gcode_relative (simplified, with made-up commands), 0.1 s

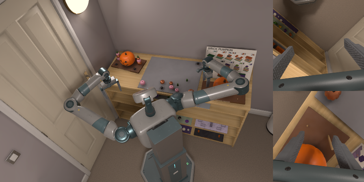R 205 -632 155, 0 0 -100, 94 -35 0, 71. L 507 128 293, 0 0 -100, 0 100 0, 128. Base. Camera -650 233 1581, 62 -17 -76, -47 -86 -20

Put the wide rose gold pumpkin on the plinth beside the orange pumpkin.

T1 G91 G1 X10.9 Y16.1 Z-10.9 A0.0 B-0.2 C-0.7 S71.5
